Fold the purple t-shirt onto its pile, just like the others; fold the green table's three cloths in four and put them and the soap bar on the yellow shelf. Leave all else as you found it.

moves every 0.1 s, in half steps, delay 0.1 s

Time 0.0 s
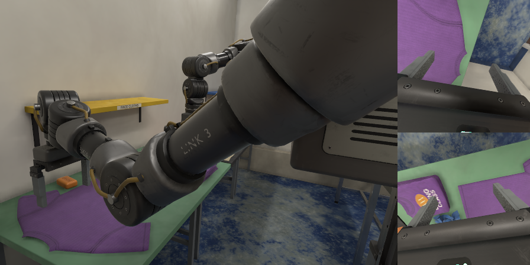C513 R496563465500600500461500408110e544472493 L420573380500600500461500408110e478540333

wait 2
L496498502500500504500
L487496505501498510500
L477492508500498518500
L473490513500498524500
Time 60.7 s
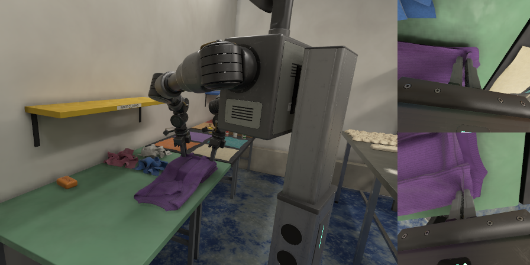C513 R522603536484598507536499593003e557502579 L486603550515596522534474590007e464510480

Re498494500
hold
L500500500
hold
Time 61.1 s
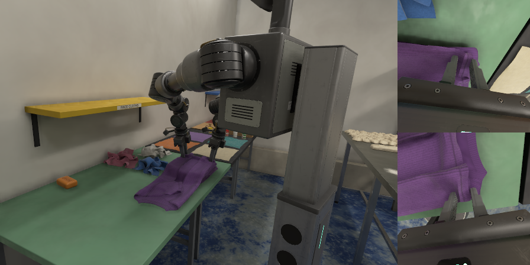C513 R522603536484598507536499593028e557501578 L485603550515596522534474590028e464510480

hold
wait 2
R503482506498502500514 L503482508496502502514
R505462511498506500500 L505462513494506503500
R496450496498516502500 L502450500491514507500
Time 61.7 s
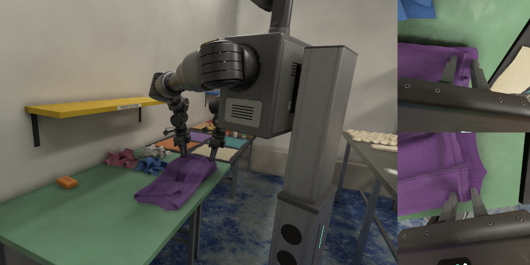C513 R522602537484599507536500593028e558501579 L485602550515597521535475590028e466509480

R487452469498522502500 L492452477491522509500
R474462441496522502500 L484462458493524507500
R465472424496520500500e416478450 L475472447495522506500
R462482420498520500500e406482437 L475484443496518504500
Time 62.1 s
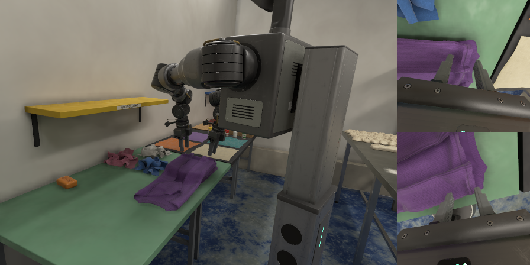C513 R520592532483598506548502588042e552494576 L485592547511598514548482586042e465500482

R464490420500520500500 L477490444494518503500
R466496420500522500500 L479496444492520503500e468478483
R465500422500522498500 L481500446491522505500
R462502420502520498500 L481502444490522503500
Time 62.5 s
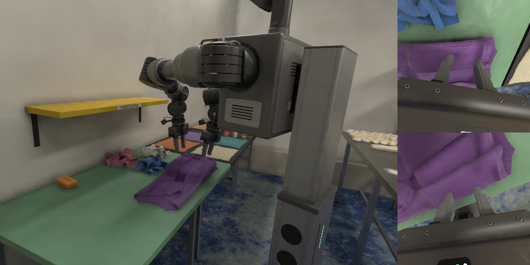C513 R513590515485599508560503580042e533492562 L480590535510599508560487579042e456496476

R460504420502518498500 L480504442490518503500
R459504422502516500500 L479504444492516503500
R461506422502516500500 L481506444492516503500
R462506420500516500500 L483506444492516503500
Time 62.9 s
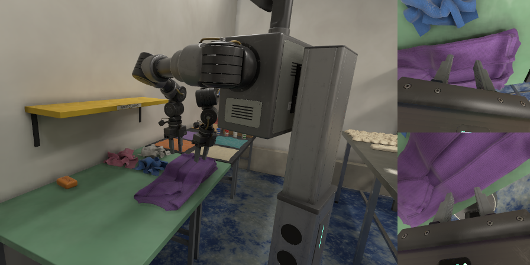C513 R504590499487599511571501571042e519493544 L476590524508600501570494571042e451493472

R463506424500516498500 L483506446492514503500
R468506437500512498500 L484506456494512501500
R476506455502508500500 L489506469494508501500
R488502479 L496504483
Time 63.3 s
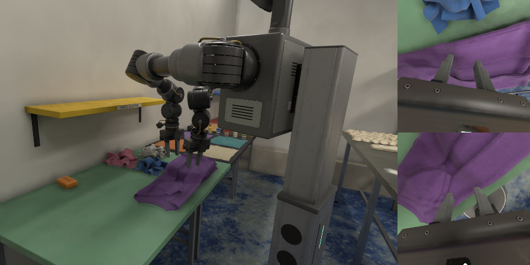C513 R497592483490599513578500563042e511496527 L472592513506600495578499563042e446492468

R497500494 L500502496498502500500
hold
hold
hold
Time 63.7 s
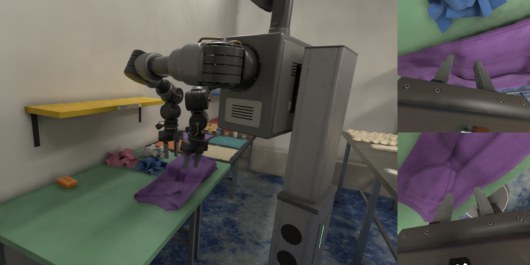C513 R495592480489598514579500561042e510497523 L472592511506600493579500561042e446492468

B500500503
L500498500 B500500513
B500500529
R498500498 L498500498 B500500544
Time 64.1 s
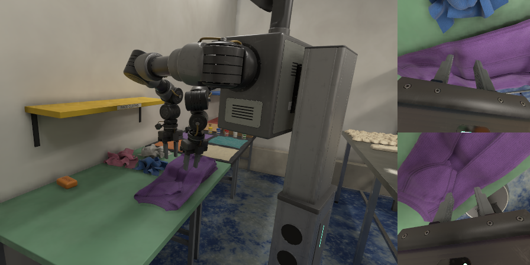C513 R495592479489598514578500563042e509497523 L471592510506600493578500563042e445492466

L497500494 B500500554
R498500496 B500500564
B500500569
R502500498 B500500572
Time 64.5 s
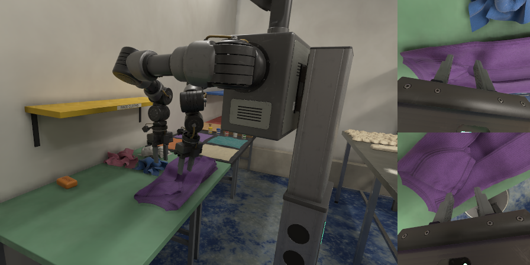C513 R488592467487598512567500574042e496497512 L460592493507600494567500574042e442492446

B500500572
B500500569
B500500562
L500500500 B500500551
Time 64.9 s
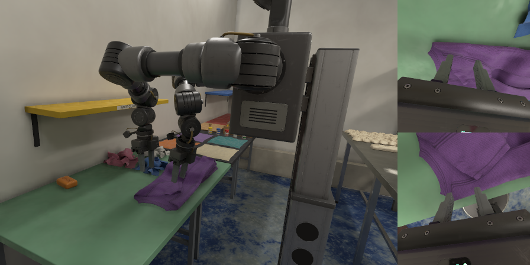C513 R484592449485598509550500587042e481497494 L450592468508600496550500587042e442492419

B500500540
B500500525
R500500504 L502500504 B500500512
R500500504
